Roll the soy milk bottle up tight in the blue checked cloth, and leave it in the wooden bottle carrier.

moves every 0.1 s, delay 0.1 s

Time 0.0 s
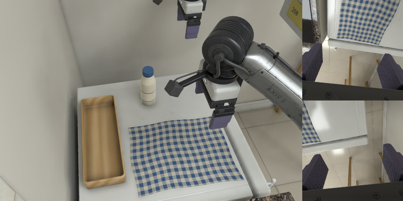C550 R534630440500600500482500598094e545617514 L538619346500600500482500598094e605607315

hold
B505500500
B519500500
B534500500
B542501499
B540501499
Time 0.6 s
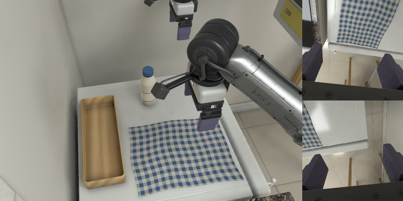C550 R525630438500600500482500598094e537617513 L528619345500600500482500598094e598607314

B528500500
B512500500
hold
hold
hold
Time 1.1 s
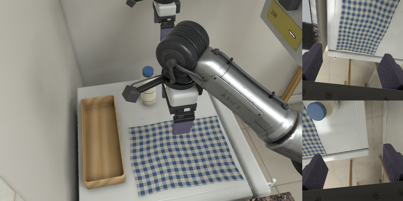C550 R515630437500600500483500598094e525617510 L518619343500600500483500598094e585607312

hold
hold
hold
hold
hold
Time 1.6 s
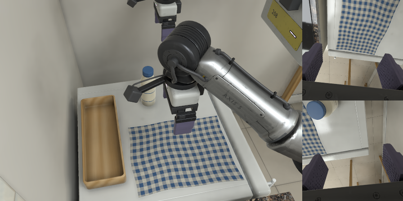C550 R515630437500600500483500598094e526617510 L518619343500600500483500598094e586607312

L497512512506493494488e494500504
L494525524513487488500e490501507
L492529529515485486500e487507510
L492528529515484486500
L492527529515484487500
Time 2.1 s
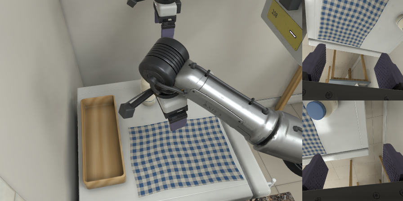C550 R515629437500600500483500598094e526617510 L515629353515597519463487592082e582608314

L492528529514484487500
L492527529514484486500
L491527529515484486500
L491527528515484487500
L491526528515484487500
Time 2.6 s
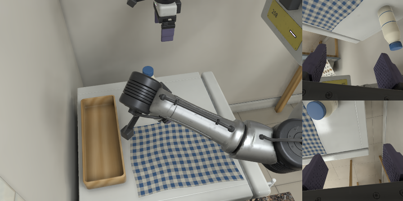C550 R515630437500600500483500598094e526617510 L511644369528581552433478571082e575620322

L490526528515484487500
L490526528515484487500
L490526528515485487500e498524512
L489526528515485487500
L489526527514484487500
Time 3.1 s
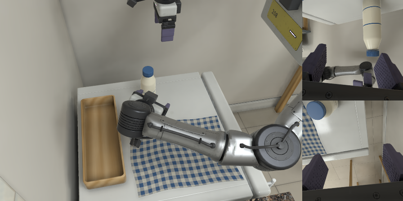C550 R515630437500600500483500598094e526617510 L505658384526555580411483541082e573634329

L489526527515484487500
L489526527515484486500
L489524525514485487500
L493514515508491493500
L498505504502496498500
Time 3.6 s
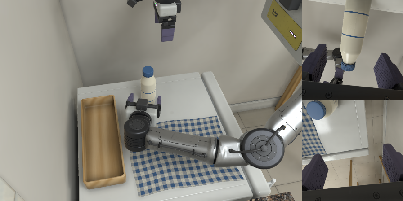C550 R515630437500600500483500598094e526617510 L499672398511526596401500511082e574650338

L499500499500499500500
hold
hold
hold
hold
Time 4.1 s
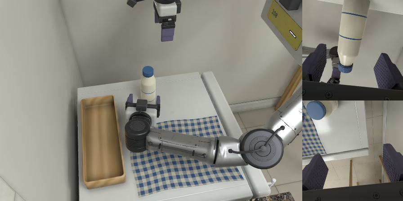C550 R515630437500600500483500598094e526617510 L499672399510526596400500510082e574651338

L502503513
L504507528
L505509535
L505509535500501500480e497507511
L504508532e496505511
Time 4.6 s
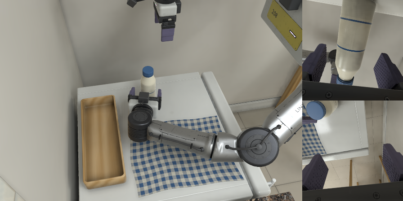C550 R515630437500600500483500598094e526617510 L500675410510526596401500510082e574654342

L504507530e497506512
L502505519e499504507
hold
L500500499
L500499498500500500483
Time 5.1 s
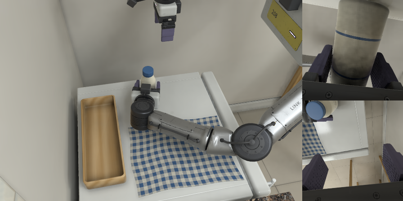C550 R515630437500600500483500598094e526617510 L502678421510526596401500511062e572656346

L500500500
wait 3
L500500500500500500490
hold
hold
L502484498499500500500
L504470493496500500500
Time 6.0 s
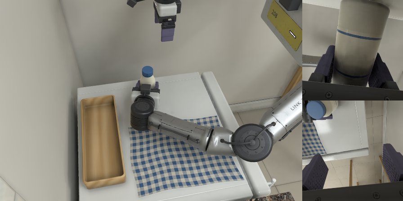C550 R515630437500600500483500598094e526617510 L502677420510526596401500511053e572656346

L507478482488498500500
R501500498500498500460 L512497473480497499500
R508505495500490500460e499491501 L516507469476497499500
R515510492500482500460e499486505 L516510468475497500500
R517511491500479500500e499483504 L516510467475497500500
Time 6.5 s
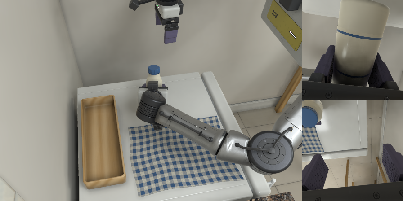C550 R517631435500600500472500596089e525616511 L508672408506555583400503505053e576645332

R517511490500478500460e499482502 L516509466475497499500
R517511490500478500460e499480500 L516510465475497499500
R517511490500478500460e499479497 L516510465475497499500e503487490
R517513490500478499500e500485495 L517509466475497499500e507479486
R518515490500477499500e500497492 L517508466475497499500e505475487
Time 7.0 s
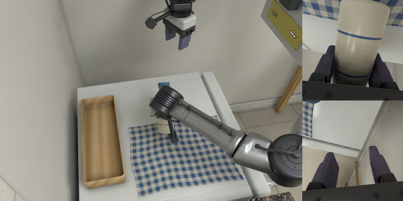C550 R527638430499600500435499576049e525605511 L517678390503587548400505497053e581633320

R518517490500477500500 L517507464474497500500e505480490
R519519490500478500500 L517508465475497499500e506488492
R522524490500479500500 L517507466475497499500e504489494
R524530489500478500500 L517507465475497499500e502490496
R525535488500477500500 L516507466475497499500e501493498
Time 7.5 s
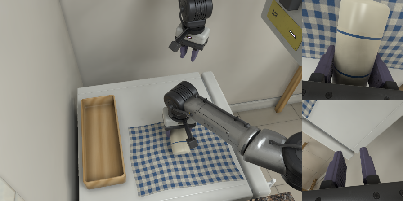C550 R538649424500600500409500542026e525608505 L527683370502600502401503489053e584623315

R526538489500478500500 L514510470476497499500e498497501
R526539490500478499500 L509518481484498499500e498504502
R526540491500478499500 L505525491e499510503
R526541490499478500500 L502520497
R524537490499480500500 L500509500
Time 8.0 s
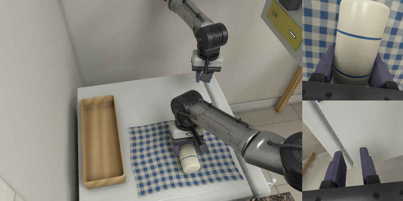C550 R552671418500600500400500500026e526621497 L532692359504597474401500484053e585624314

R514523494500487500500 L500503500
R504507498
hold
L500500501500500500500
L500500500500500500519
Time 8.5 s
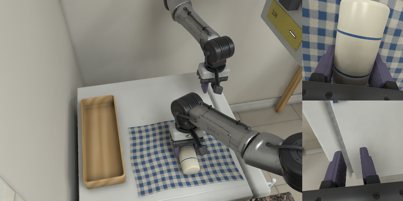C550 R558679416500600500401500485026e528627492 L532694359504597474401500485053e585625315

hold
hold
hold
hold
hold
L500498500
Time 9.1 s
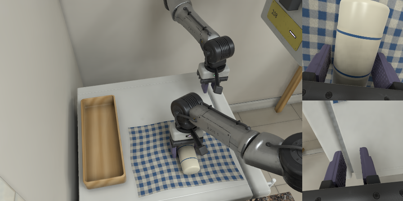C550 R558679416500600500401500485026e528627492 L532694359504597474401500485072e585625315

L500486500
L501472499500500500460
L509466496502500501460
R500501497 L520469492505500501460
R504504483 L534483486507500501460
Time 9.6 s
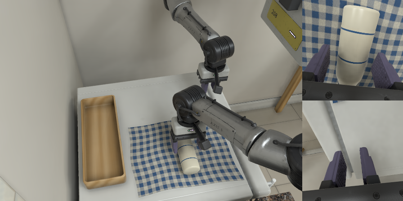C550 R557679416500600500401500485026e528627492 L534684358503597476401500485067e587621312

R506508468 L545498482509500501468e550491473
R508509461 L550504480511500501500
R507509461 L549506480511500501500
R506512464 L543513484510500501500
R506517468 L536520488508500501500
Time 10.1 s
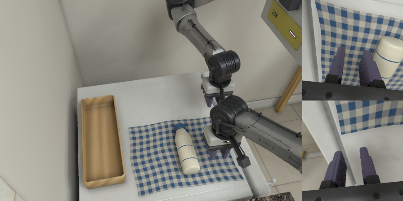C550 R560683400500600500401500485026e532630477 L557681349501600493401500485026e615616299

R504525478 L524529494
R501530490 L513534499
R499524499 L504527502
R499515501 L500516501
R500506499 L500506499
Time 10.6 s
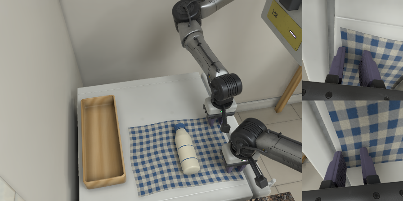C550 R562695391500600500401500485026e538637468 L569695346500600500401500485026e626619297

hold
hold
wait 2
R500502501500500500490 L500502500500500500490
R499503501500500500490 L499502500500500500490
R497503501500500500490 L497502500500500500490
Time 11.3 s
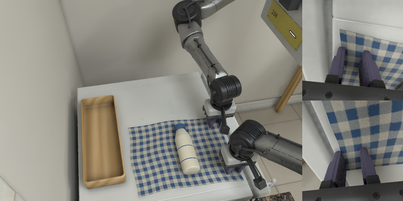C550 R562696390500600500401500485026e538637467 L568696346500600500401500485026e626619297

R495503501500500500490 L495502499500500500490
R495503501500500500492 L495502499500500500492
R494503501500500500492 L495502500500500500492
R495503501500500500492 L496502500500500500492
R497503501e499497500 L497502500
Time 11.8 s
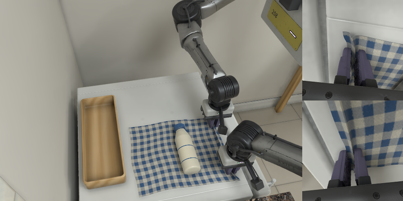C550 R560696390500600500401500484007e538637468 L566696345500600500401500485007e624619297

L499502501500500500495
R499503501500501500495
hold
hold
R493485500 L493484499
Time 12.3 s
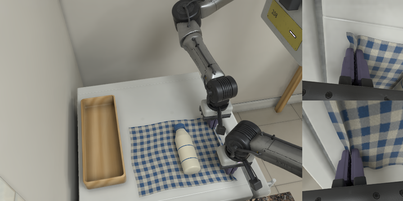C550 R559696390500600500401500485002e538636468 L565696345500600500401500485002e624620297

R485467499 L485467497
R479459497 L479460496
R477462496 L477462496e490487500
R473468496 L473468496
R468474496 L468474495
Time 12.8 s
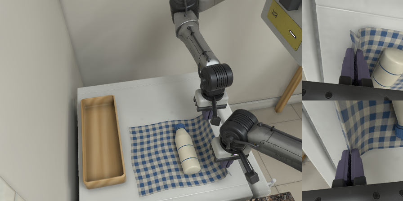C550 R551681388500600500401500485002e534628469 L557680344500600500401500485002e621615297

R463482495 L463482495
R461489495 L460490494
R462499495 L462499494
R465507495e502496493 L465507495
R471515496500500501500e504502492 L471514496
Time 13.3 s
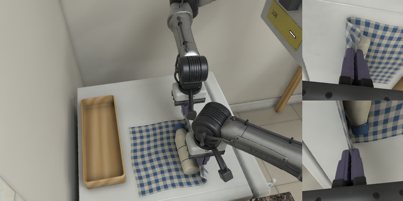C550 R531672386501600500401501485002e534622467 L538672341501600500401501485002e608614301

R476519496e506508492 L477519496
R480522497e506510491 L480522496
R481523497 L480522497
R482520497 L482519497
R484516498500500501520 L484515497500500501520
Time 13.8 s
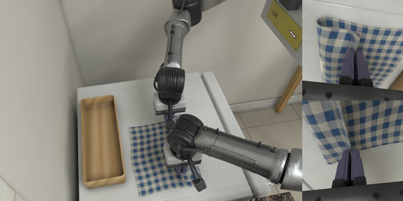C550 R518682384500600500401500485002e537625462 L524682339501600500401501485002e597619306

R491509499 L491509499
hold
R500501500500500500500
hold
hold
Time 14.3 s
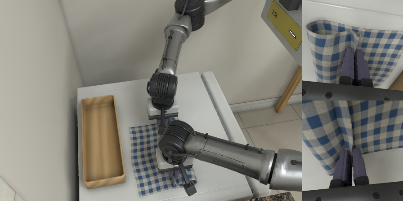C550 R513686383500600500401500485011e539627460 L520686339500600500401500485002e593621308

hold
L500500500
hold
hold
R500498500 L500499500
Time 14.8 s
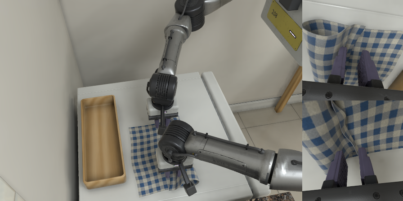C550 R513686383500600500401500485022e539627460 L520686339500600500401500485022e593621308

R498489500 L498490499e497492500
R497480502 L500479501500500500523
R501478514 L516474507
R508480529 L533476515
R513482537e480489544 L537489523
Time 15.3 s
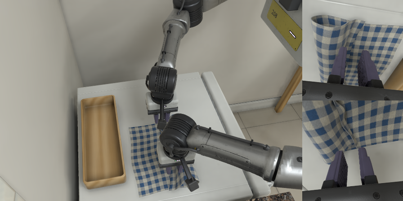C550 R513679385500600500401500485022e536624464 L522678340500600500401500485022e595617306

R513482537 L532502527
R511481537 L527507527
R511481537 L526507527
R512481536 L527507527
R511482533 L526506525
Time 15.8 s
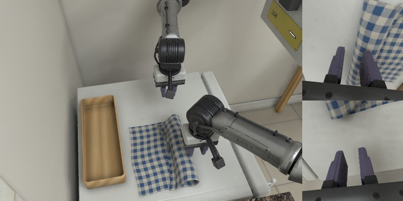C550 R519669405499600500401499485022e527619487 L539677353499600500401499485033e602617303

R507489521 L516504515e499500501
hold
hold
hold
L498514501
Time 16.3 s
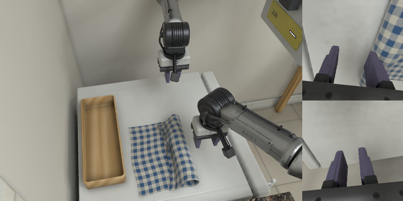C550 R522664415500600500401500485022e526616496 L546679360500600500401500485045e603618303

L496528500
L496533499
L495530499
L493518499
L491504499
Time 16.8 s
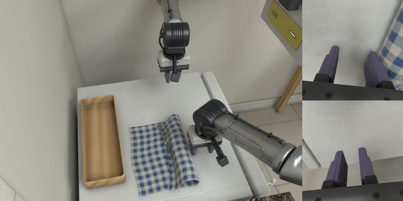C550 R522664415500600500401500485022e526616496 L544692360500600500401500485045e601624305

L489494498
L489490498
L488488498
L486487498
L483486498e490493504
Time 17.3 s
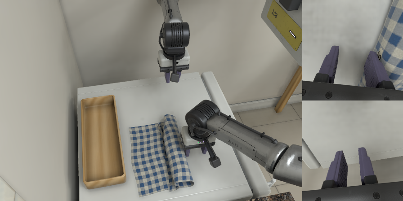C550 R522664415500600500401500485022e526616496 L539690359500600500401500485045e598623306

L480486497e488492505
L475488497e485493507
L472491496
L468495495
L465498495
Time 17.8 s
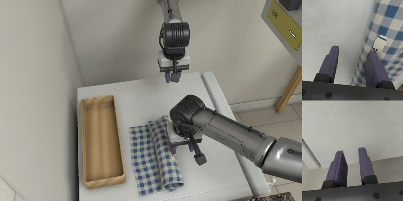C550 R522664415500600500401500485022e526616496 L526683357500600500401500485045e591620309

L463502495
L463505495
L467508495
L473509496
L481508497
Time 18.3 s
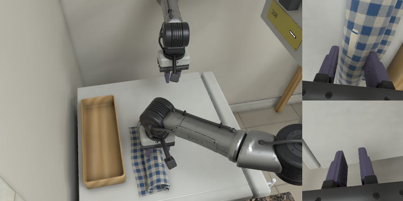C550 R522664415500600500401500485022e526616496 L507683354500600500401500485045e579622319

L487506498
R500500500 L493504498
hold
L507504501e503498496
L516504503
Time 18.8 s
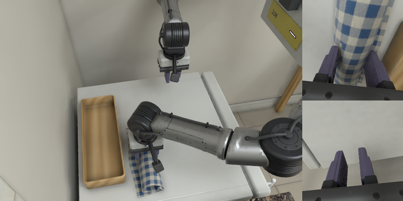C550 R522664415500600500401500485022e526616496 L500685353500600501401500485046e574623323

L526504504
L535504505
L538504505
L537504505
L528504504
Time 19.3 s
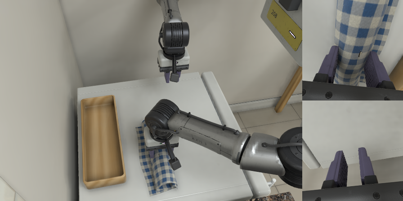C550 R522664415500600500401500485022e526617496 L513685355499600500401499485046e583622315

L519503503
L512500502
L507496501e503494497
L505487501500500499500
L506479501
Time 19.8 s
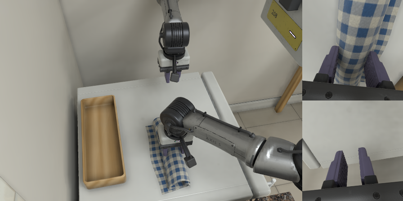C550 R522664415500600500401500485022e526617496 L522685357499600500401499485045e588621311

L518485503
L530495504
L537501505
L535502505
L520501503
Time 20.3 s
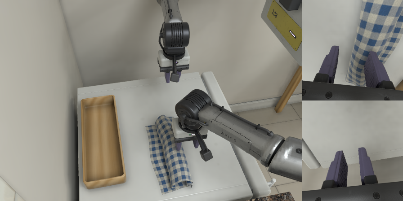C550 R523664415500600500401500485022e526616496 L533679358500600500401500485045e595618307

L506500501
hold
hold
L503514500
L505527501e499508502
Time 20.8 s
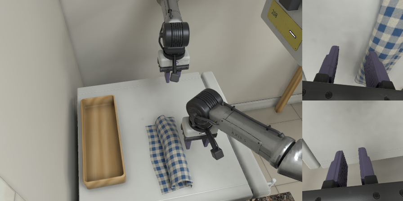C550 R522664415500600500401500485022e526616496 L539679359500600500401500485045e598619305

L503533501e498511503
L499531500e497513504
L495518499e495507504
L491503499
L489494498
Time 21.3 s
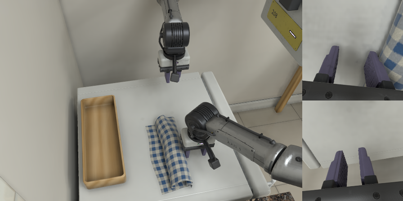C550 R522664415500600500401500485022e526617496 L539694359500600500401500485045e597624307

L488490498
L488488498
L487487498
L484487498
L479487497
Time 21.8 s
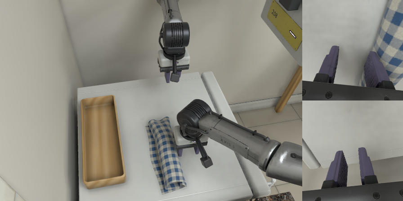C550 R522664415500600500401500485022e526616496 L533688358500600500401500485045e594622308

L475488497
L472490496
L468495495
L465499495e477498516
L464503495
